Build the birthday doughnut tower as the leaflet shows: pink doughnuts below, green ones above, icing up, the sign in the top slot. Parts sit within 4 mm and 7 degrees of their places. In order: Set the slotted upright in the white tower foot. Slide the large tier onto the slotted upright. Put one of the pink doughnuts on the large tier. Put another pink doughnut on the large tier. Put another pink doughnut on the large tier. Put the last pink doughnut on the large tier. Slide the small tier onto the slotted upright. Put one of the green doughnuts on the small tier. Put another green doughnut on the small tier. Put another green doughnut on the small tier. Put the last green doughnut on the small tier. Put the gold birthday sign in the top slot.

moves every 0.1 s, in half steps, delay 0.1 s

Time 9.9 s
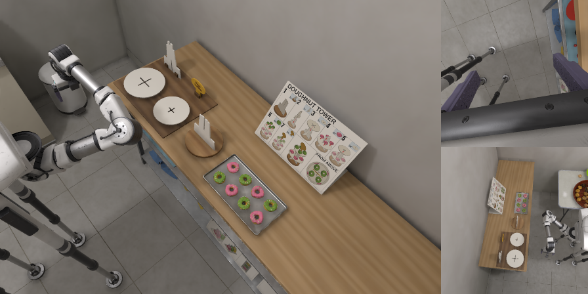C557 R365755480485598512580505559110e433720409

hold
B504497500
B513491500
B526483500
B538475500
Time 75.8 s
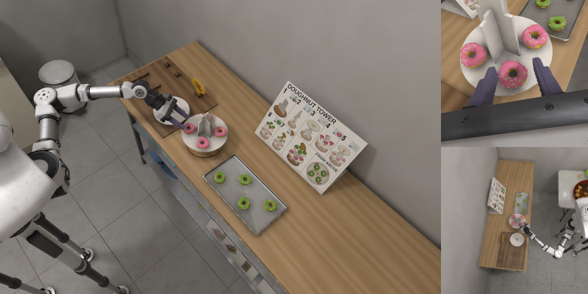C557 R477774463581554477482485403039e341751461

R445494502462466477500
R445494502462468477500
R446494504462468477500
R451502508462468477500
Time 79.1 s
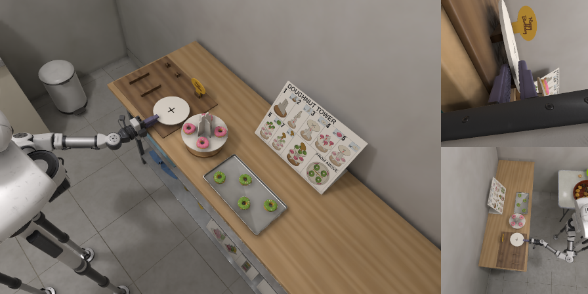C557 R443803492578500563500400500013e311786436

R504500501
hold
R500500500500500500487
hold
hold
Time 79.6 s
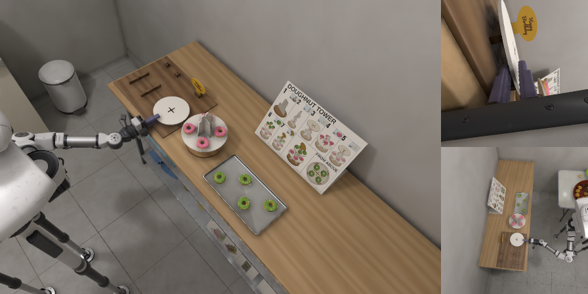C557 R444803492578500563500400500013e312786436

hold
hold
hold
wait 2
R498480499
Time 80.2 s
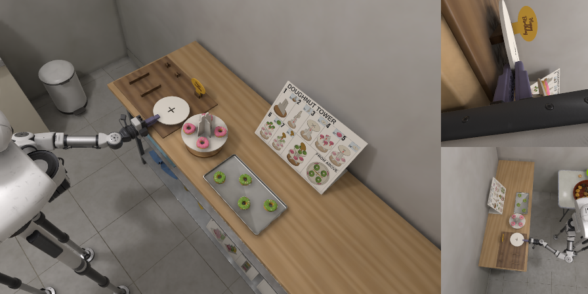C557 R444803492578500563500400500005e312786436

R500458494
R506430484500500500500e498434530
R518414473e508422539
R534410461e522422545
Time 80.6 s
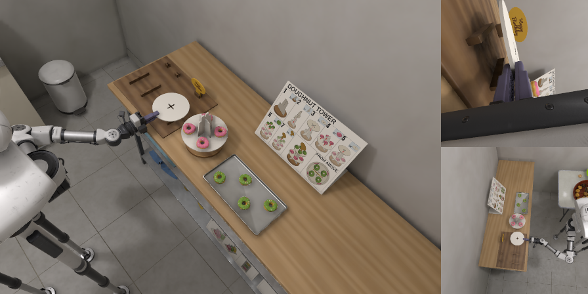C557 R445790489578500563500400500005e312774442

R544412456e539430547
R549414453
R551414454
R551414454
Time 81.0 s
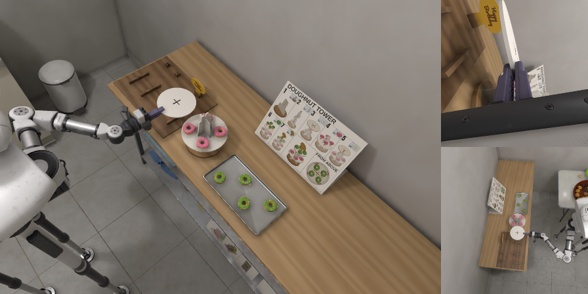C557 R456771479578500563500400500005e321759452

R549416453e562436538
R552420450
R557426446501500498500
R567444439e595460535
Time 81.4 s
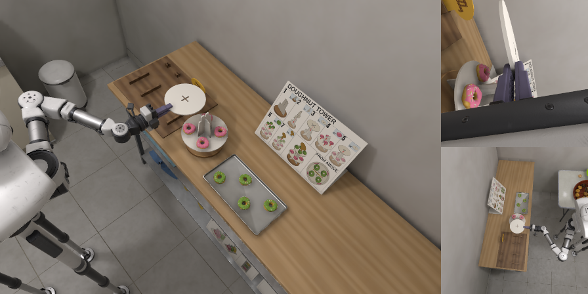C557 R467754468578500563500400500005e336746459

R572464433e614472530
R574486430501500498500e620490527
R571502434e616502519
R547520456
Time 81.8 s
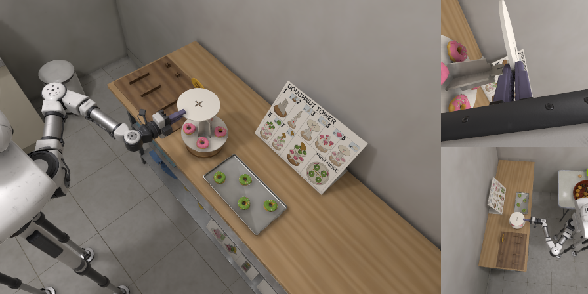C557 R483750454578500563500400500005e361743465

R521530479
R505522494
hold
hold
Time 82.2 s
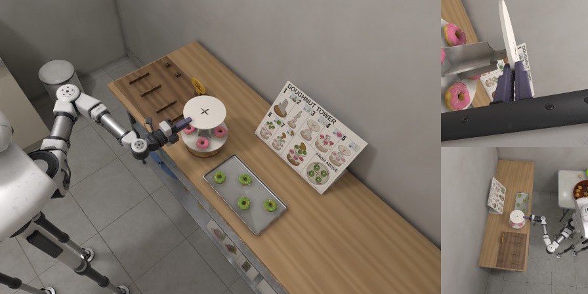C557 R485754451578500563499400500005e366746465

hold
R502506501
R502514501501502498500
R502514501
R500510500500500500500
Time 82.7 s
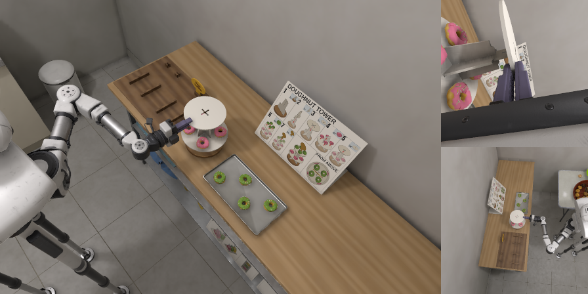C557 R486756451578499562499400500005e366747465

hold
R500502500
hold
hold
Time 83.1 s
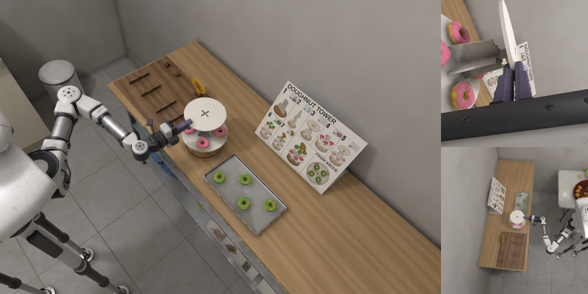C557 R486757451578499562499400500005e366748465

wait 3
R498500499
hold
R499502502
R500506500
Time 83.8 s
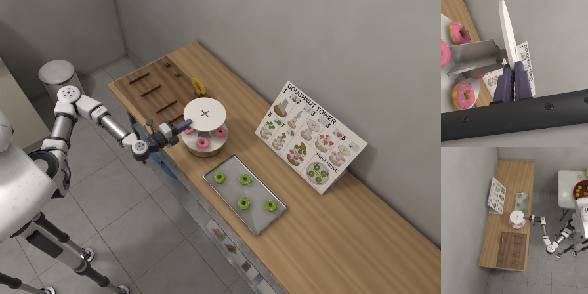C557 R486757451578499562499400500005e366748465

R500510500
R500510500
R500510500
R500510500
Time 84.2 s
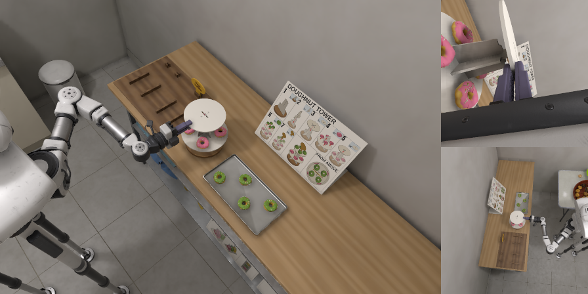C557 R486759451578499562499400500005e366749465

R500512500
R500512500
R500512500
R500510500e503500500
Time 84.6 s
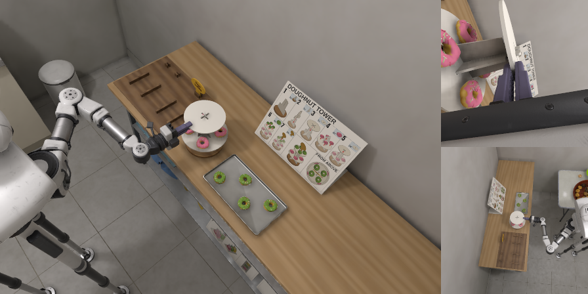C557 R486762451578499562499400500005e366751465

R500510500
R498510499
R498512499
R500508500
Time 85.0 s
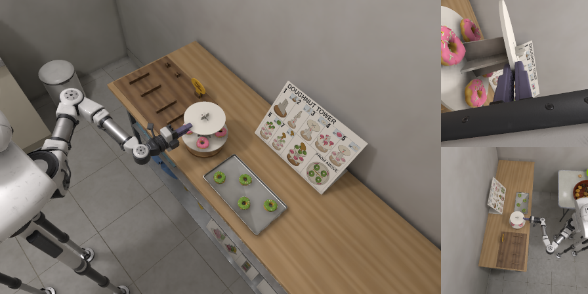C557 R485764451578499562499400500005e367752465

R500496500
hold
hold
hold
